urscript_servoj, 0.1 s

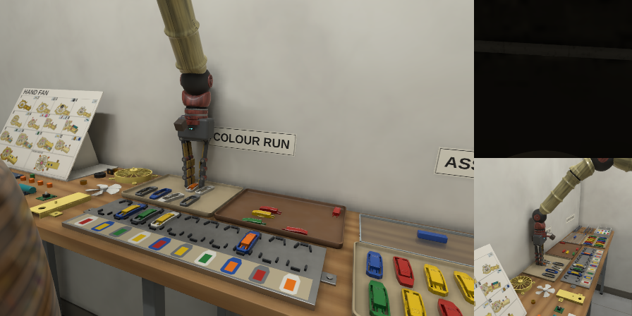R joints -11 49 24 65 0 42 6, 723 140 27, -1 0 -100, 10 -100 0, 24. Torso joints 288. Base. Camera 85 -257 267, 90 38 -22, 40 -92 4
servoj([-0.1996, 0.8576, 0.4232, 1.1296, -0.0022, 0.7324, 0.1051])
rq_move(210)
set_torso([0.288])
set_base([0.000, 0.000, 0.0000])

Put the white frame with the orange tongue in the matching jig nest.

rq_move(224)
